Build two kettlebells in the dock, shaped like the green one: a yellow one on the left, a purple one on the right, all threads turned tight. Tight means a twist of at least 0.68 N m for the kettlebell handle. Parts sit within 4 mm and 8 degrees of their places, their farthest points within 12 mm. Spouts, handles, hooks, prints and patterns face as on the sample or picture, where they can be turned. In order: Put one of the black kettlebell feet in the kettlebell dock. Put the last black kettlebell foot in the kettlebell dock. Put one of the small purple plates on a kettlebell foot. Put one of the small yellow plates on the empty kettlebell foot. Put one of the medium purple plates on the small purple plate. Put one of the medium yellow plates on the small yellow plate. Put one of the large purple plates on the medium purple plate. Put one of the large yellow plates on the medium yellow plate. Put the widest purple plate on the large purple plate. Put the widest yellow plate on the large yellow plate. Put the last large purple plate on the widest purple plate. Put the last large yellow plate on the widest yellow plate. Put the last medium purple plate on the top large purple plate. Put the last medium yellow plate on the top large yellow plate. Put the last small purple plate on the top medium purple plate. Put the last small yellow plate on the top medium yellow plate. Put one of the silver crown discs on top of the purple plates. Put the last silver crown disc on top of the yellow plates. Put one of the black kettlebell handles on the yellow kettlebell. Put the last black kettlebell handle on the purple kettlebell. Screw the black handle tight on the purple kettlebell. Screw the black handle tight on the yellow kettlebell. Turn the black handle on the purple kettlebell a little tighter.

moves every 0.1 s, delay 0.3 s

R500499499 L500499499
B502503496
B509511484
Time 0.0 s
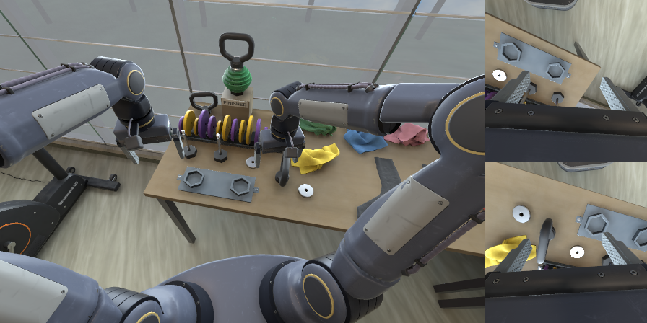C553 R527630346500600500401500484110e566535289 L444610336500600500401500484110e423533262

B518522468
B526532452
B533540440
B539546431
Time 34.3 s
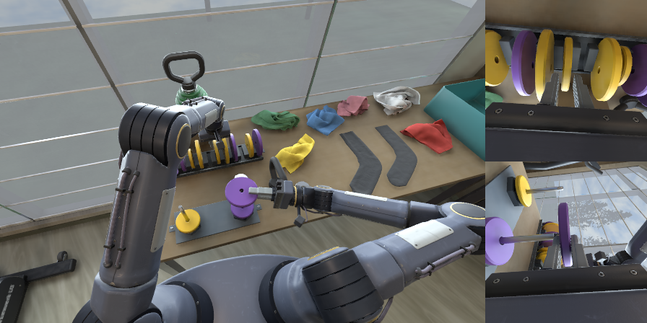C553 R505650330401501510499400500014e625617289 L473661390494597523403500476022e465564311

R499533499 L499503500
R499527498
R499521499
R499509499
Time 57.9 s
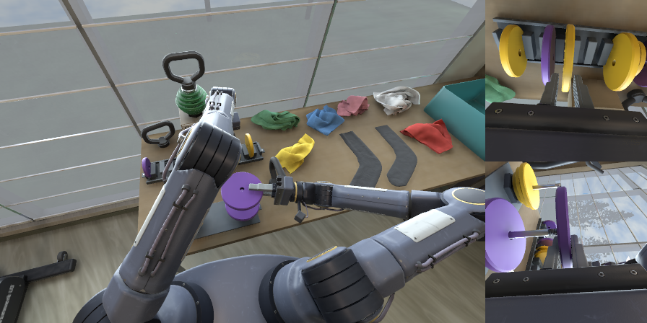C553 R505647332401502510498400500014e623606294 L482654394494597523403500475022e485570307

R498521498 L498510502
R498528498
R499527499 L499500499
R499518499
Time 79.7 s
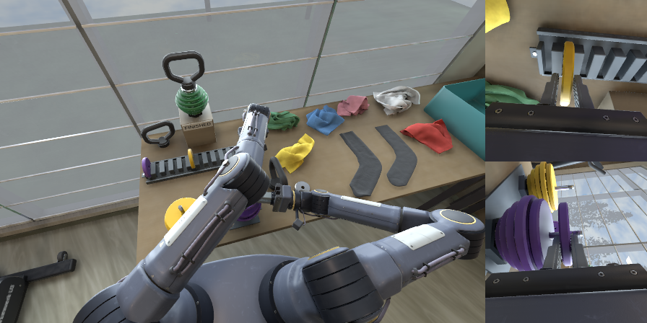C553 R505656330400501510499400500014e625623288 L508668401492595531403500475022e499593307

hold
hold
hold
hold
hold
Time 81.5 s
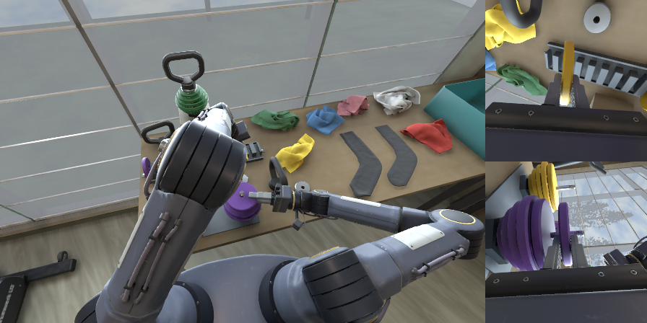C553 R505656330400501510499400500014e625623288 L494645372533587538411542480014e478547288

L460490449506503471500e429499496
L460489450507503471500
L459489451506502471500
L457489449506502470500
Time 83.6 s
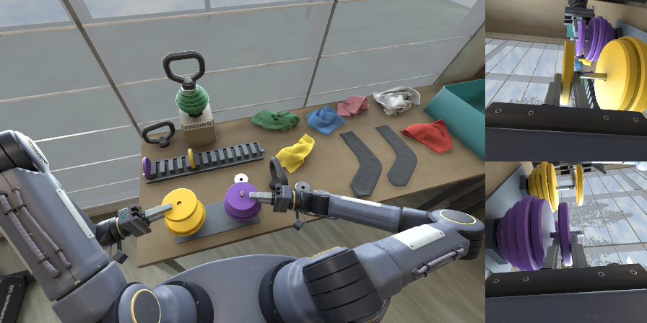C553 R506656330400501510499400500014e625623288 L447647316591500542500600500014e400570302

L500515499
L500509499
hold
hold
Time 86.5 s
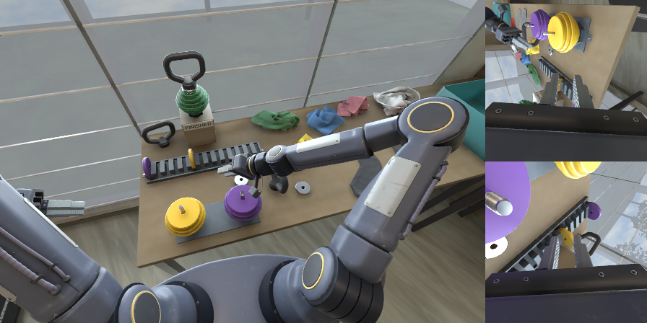C553 R478649352427563526432428484022e576561321 L387630309577559525443581483022e405550284

R459502511507502488500 L469483499498502506500e487507494
R460503509508501488500 L476486499498502505500e489506495
R461505506507501489500 L484490499499501503500
R462505506507501489500 L489493499500501502500
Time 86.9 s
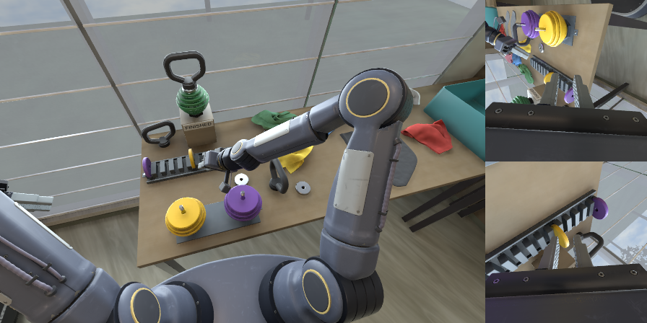C553 R461650358439572534421443479022e543550317 L372622309572567520435574483022e400553281

R459506506507502488500 L493495499500500502500
R455506506508502488500e401529428 L498497499500500501500
R451506505509501487500e412547431
R448511505510502485500e422566438
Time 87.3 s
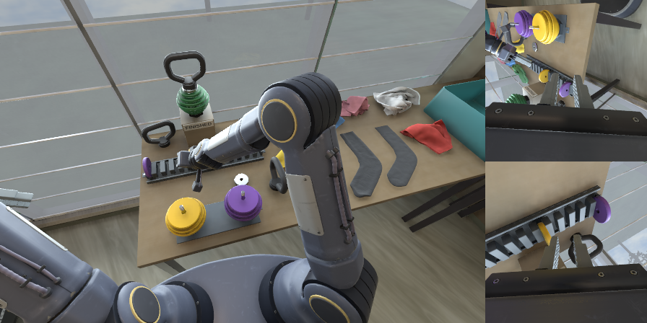C553 R445653362452577542412458476022e505549298 L365619309569570518432571483022e397554281

R444514503511502484500
R442516500511502484500
R449516499509502486500
R465517502506502490500
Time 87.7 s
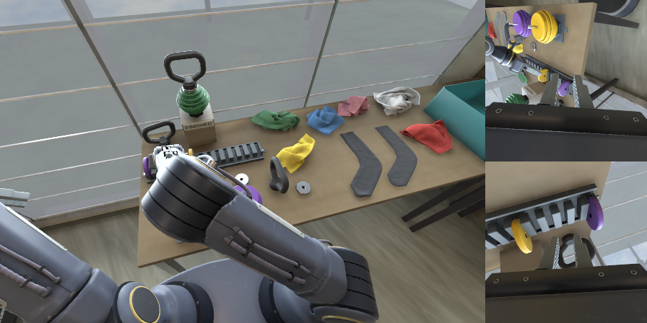C553 R424656365468579553406479474022e473574273 L365618309568571518431571482022e398554281

R482514506503501495500
R493508505
hold
hold
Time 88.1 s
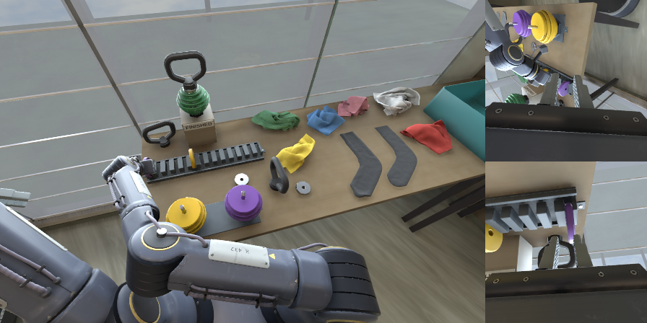C553 R405663365484577562403499476022e465598272 L365619309568571518431571482022e398554281

hold
hold
hold
R502499500 L502499499
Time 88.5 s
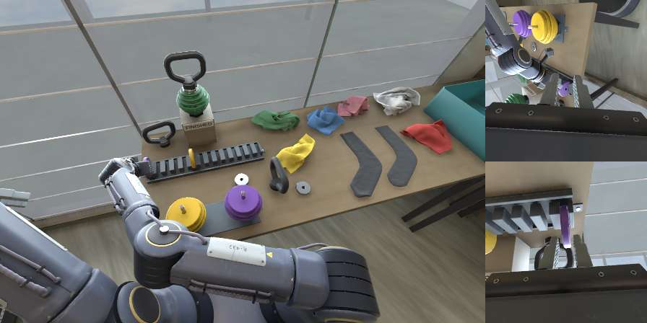C553 R404664366484577562403500475022e464599273 L365618309568571518432571483022e398554281

L503499500
hold
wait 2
R500507505501500500500
R498515510
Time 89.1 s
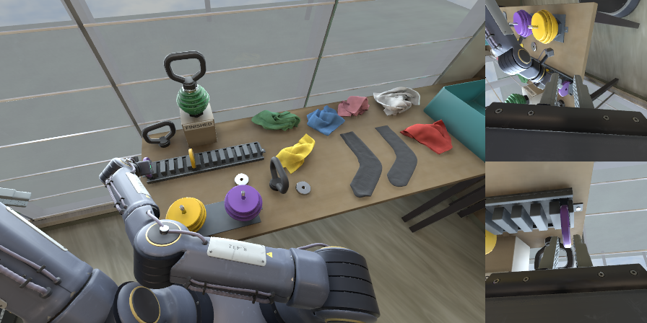C553 R404664366484577562403499475022e464599273 L365618309568571518432571482022e398554281

R498519513
R497515512
R499508507
hold
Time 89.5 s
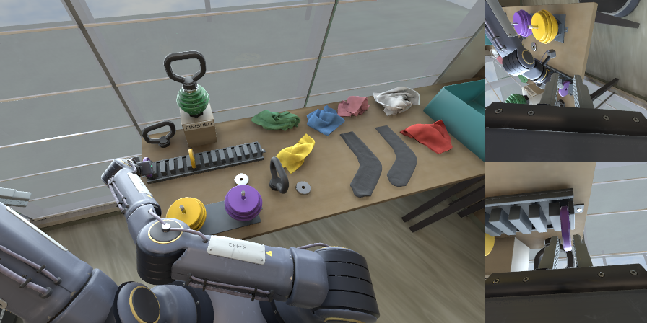C553 R403669369484576563403500476022e465604278 L365618309568571518432571482022e398554281

hold
hold
hold
hold
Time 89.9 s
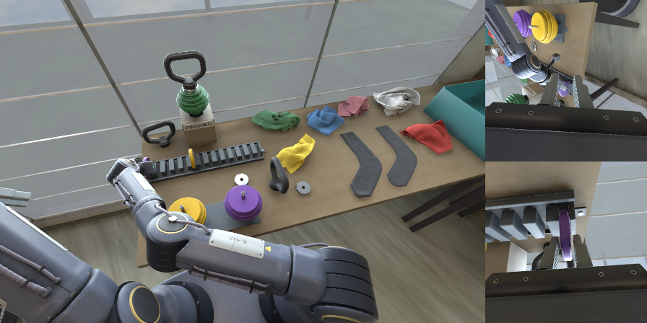C553 R403672372484576563403500476022e465607280 L365618309568571518432571483022e398554281

R501499499500500500478
hold
hold
hold
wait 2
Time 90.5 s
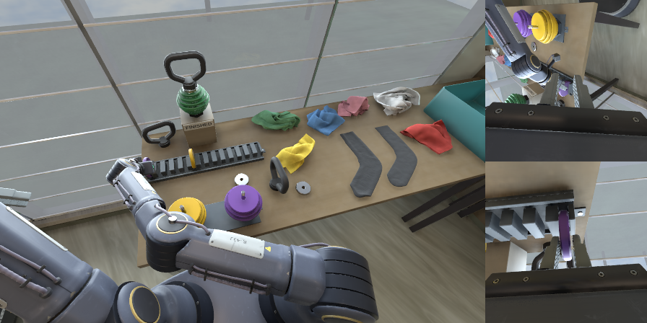C553 R402672372484576563403500476014e465607281 L365618309568571518432571483022e398554281

R502494498
R503486495
R504470490 L505501502500500501500
R506454484501500501500 L513504508500500503500
R514447480499499504500e504455470 L524509518500499506500
R526448478497498509500e512440468 L535515528500499510500
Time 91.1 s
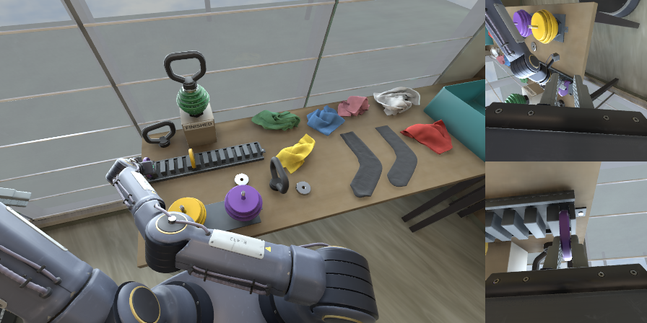C553 R403669371484577562403500475014e465602278 L365619309568571518432571482022e399553280

R538458479494498514500 L541519534501499512500
R545471480492497518500 L543520537501499512500
R547483483492497519500 L540519535500498511500
R544488486493497517500 L536516531500498510500
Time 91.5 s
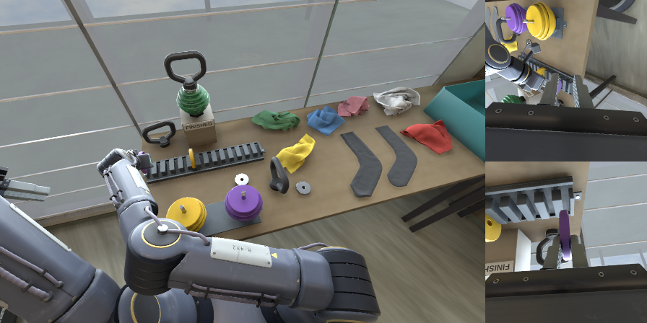C553 R410650363476577559404491473014e471578267 L376624318561577518425564482022e409546280

R537490488494498514500 L530513525501499509500
R533490489494498513500 L527512522501499508500
R530491489494498512500 L526511521500499507500
R530491490495498512500e579491566 L525510520500499507500
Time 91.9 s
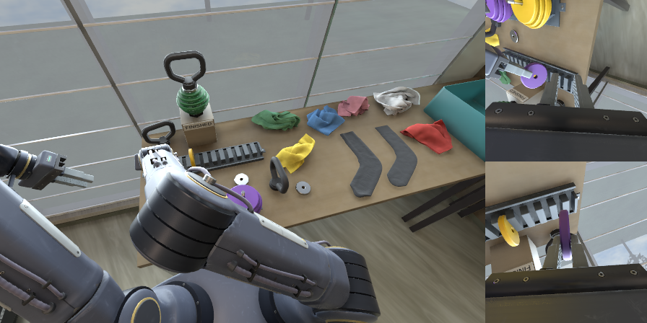C553 R427644356455575549411464472014e494549281 L391631332548585520417552481022e418541280

R529492490495497512500e580503563 L524510520501499507500
R529491490495497512500e576512553 L523510519501499507500
R528492489495497513500e571519543 L524511520501499507500
R530493488495498514500e572526537 L525511521500499507500
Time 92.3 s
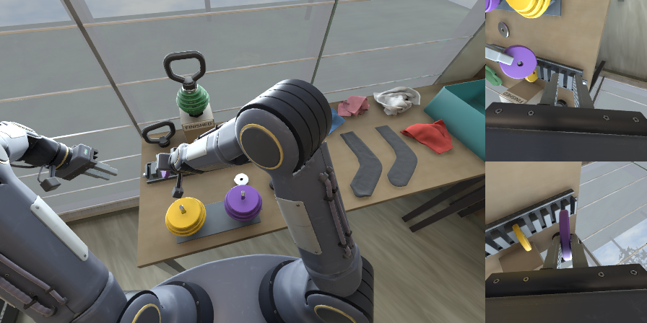C553 R440642352442570541419448473014e525544305 L401637341539590521412543480022e424540281

R532493488494497515500 L528512523500499507500
R533493489493497515500 L528511523500499508500
R535495488493497515500 L529512524501499508500
R537496486493497516500 L530513525501499509500
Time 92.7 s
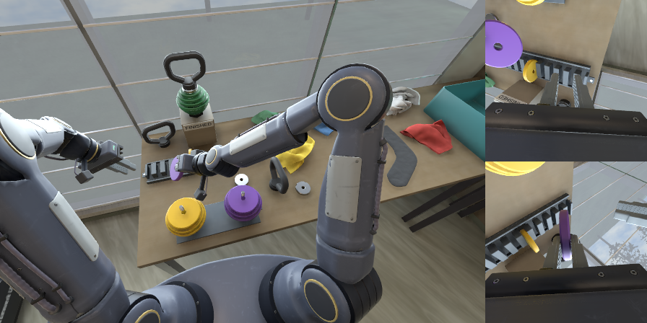C553 R452639347429561534430433475014e555553320 L411642350530593521409534479022e431541286

R539496486493497516500 L531514527501499509500
R541495487492497517500 L533514528501500509500
R543496486492497518500 L534515529501499510500
R547497485491497520500 L537517531500499510500
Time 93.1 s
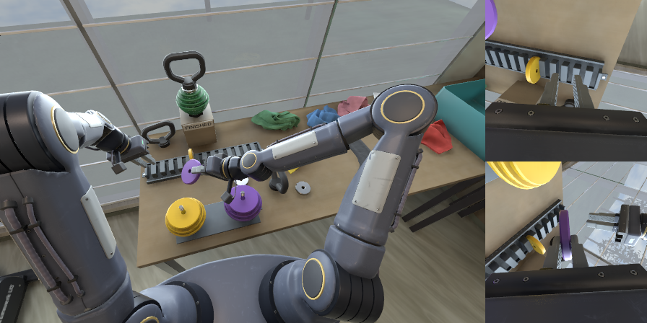C553 R466638342416548525447418479014e586572323 L422647360518596522405523478022e442543293

R551498484491497522500 L538517533500499511500e551528523
R555500483490496523500 L537518534501499511500e552533522
R550505483491496521500 L528517526501499508500
R541510485493497518500 L515517516501499504500
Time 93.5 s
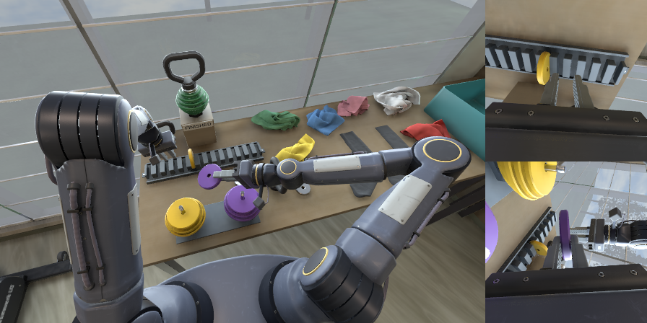C553 R484637337405528517470405488014e616604307 L437654373505597522403510476022e459552302

R525516490495498512500 L504512507
R510519495497498506500 L500504502
R502514497498499503500 L499499500501500500500
hold
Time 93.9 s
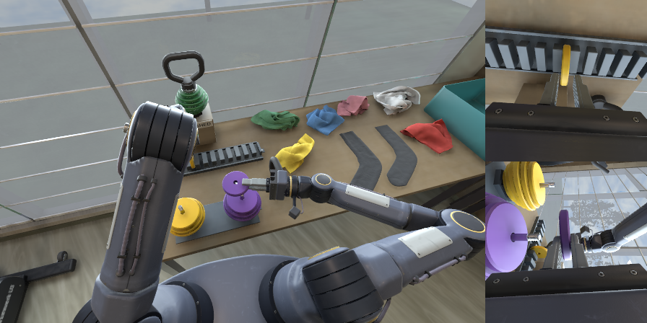C553 R503640331401503511497400498014e626628281 L446661383494597523403500475022e469560307

R499499498
hold
hold
hold
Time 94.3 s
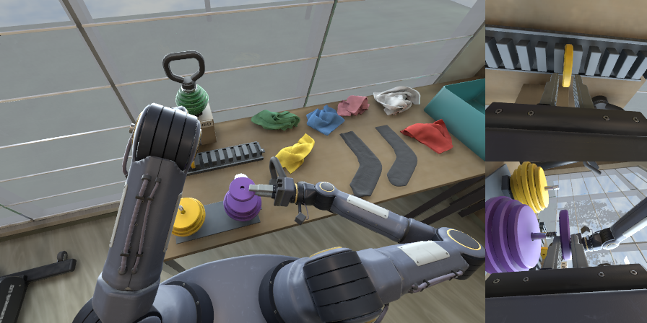C553 R505645331401500510499400500014e626631279 L447661383494597524403500475022e470560307

R498498498
R497498498 L498499498
hold
L498500499
R499498499500500502500
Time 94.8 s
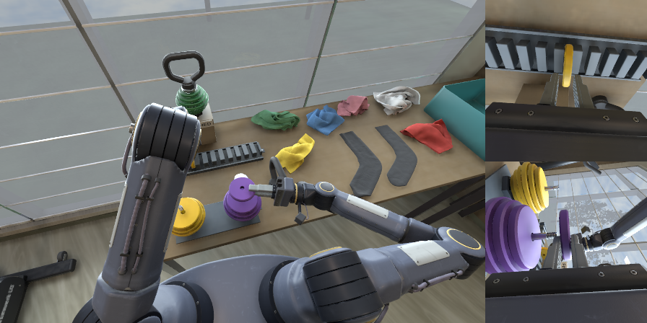C553 R505645331400501510499400500014e626631280 L447661383494597524403500475022e470560307

hold
R499499499 L499502499
R500500498 L498510501
R500502498 L497519504
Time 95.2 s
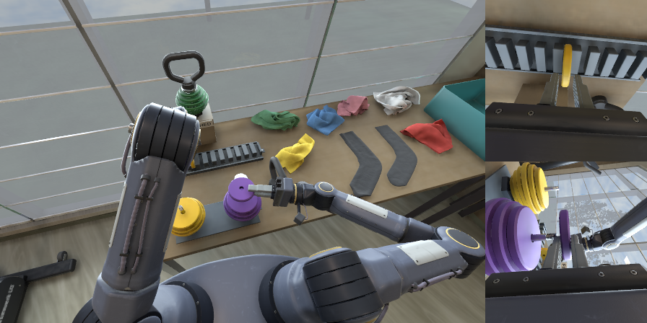C553 R504645331400500510500400500014e626632280 L446662383494597524403500475022e469560307

R500507499 L497523505
R499510499 L499519504500500500500
R499510499 L499510501
R499510499 L499502500
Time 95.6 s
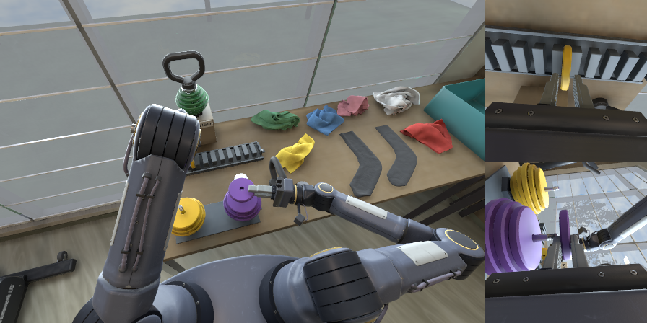C553 R505646330400500510500400500014e626633279 L446667384494597524403500475022e468564311

R499509499
R499508499
hold
hold
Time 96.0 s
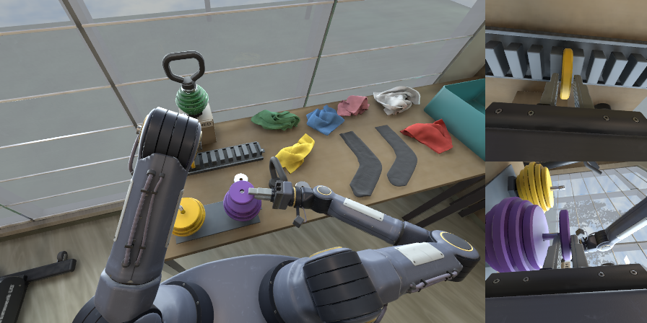C553 R505651330400500510500400500014e625636279 L446671385494597523403500475022e468566312

hold
hold
R498499499501500500510 L500500499500500500478
R498499499501500500508
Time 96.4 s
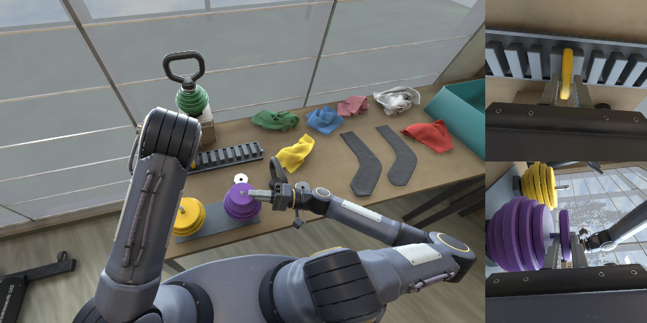C553 R505653330400500510500400500014e625637279 L446671385494597523403500475022e468566312

hold
L499499499
hold
R502499499500500498500 L499493497
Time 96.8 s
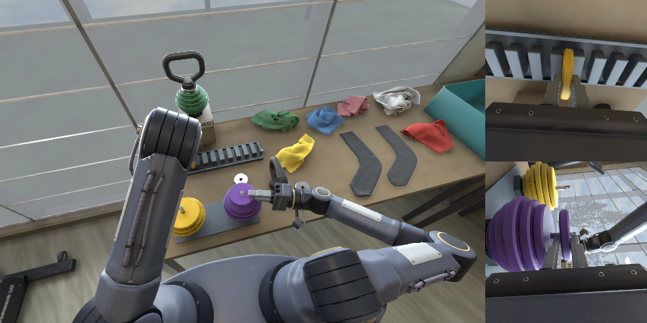C553 R505653330400500510500400499024e625637279 L446671385494597523403500475014e468566312

R507499498499500494500 L500483494
R513499498499500489500 L502466488
R519498497499500485500 L504450481501500499500
R530496495499500480500 L505448472502500492500e489459466
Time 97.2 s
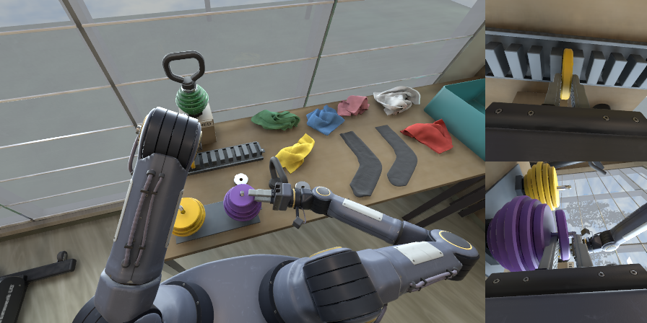C553 R506653330401505509495400500023e626632279 L446669384494597523403500475014e469564311

R542493492498501476500 L504456464504501484500
R552500492497502471500 L502472457506501476500
R557511491496502469500 L501484454507501470500
R558518496495501468500 L500491453507501467500
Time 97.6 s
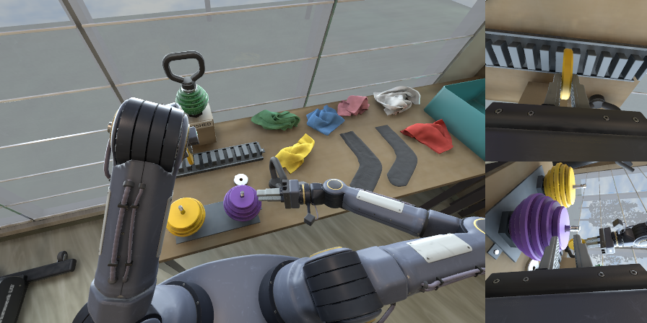C553 R518652329406532509468405503022e628603276 L447651374505597526404511476014e463549298

R556520502495501467500 L501490452507501466500e425493472
R550519513495501466500 L501489452507501466500
R544517522496502466500 L501488452508501465500
R536515532496502468500e464471540 L500489454508501466500
